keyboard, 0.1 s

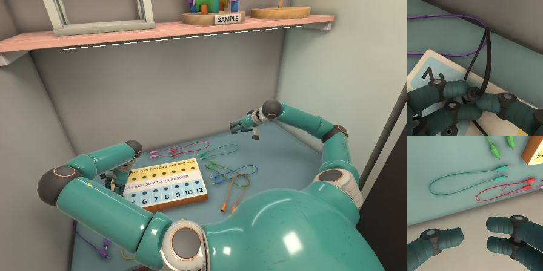R 139 524 854, -44 72 53, -89 -26 -37, 22, tips 0 -20 129, 12 19 131, -12 19 131. L -407 654 599, -53 83 -19, -60 -21 77, 0, tips 0 9 129, 12 -14 133, -12 0 128. Base. Camera 716, -2 54 84, 100 4 0

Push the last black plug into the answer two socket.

R> x1 L> d1 s1 k1 j3 thumb 0 -2 -1 index 0 1 -1 middle 0 1 -1
